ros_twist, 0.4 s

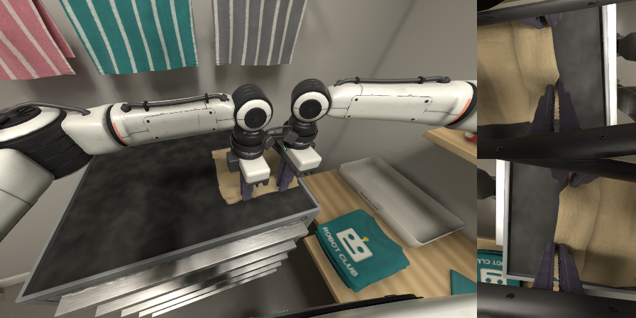R 408 -178 985, 0 0 -100, 99 15 0, 8. L 392 -66 988, 0 0 -100, -99 -14 0, 8. Base. Head -8 45. Camera 150 -11 1374, 70 -10 -71, -14 -99 0

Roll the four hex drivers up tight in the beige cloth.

right_twist: {linear: {x: 0.005, y: 0.002, z: 0.014}, angular: {x: 0.00, y: 0.00, z: 0.00}}
right_gripper: {position: 0.009}
left_twist: {linear: {x: 0.006, y: 0.001, z: 0.011}, angular: {x: 0.00, y: 0.00, z: 0.00}}
left_gripper: {position: 0.009}
cmd_vel: {linear: {x: 0.000, y: 0.000}, angular: {z: 0.000}}
head: {pan: 0.00, tilt: 0.00}
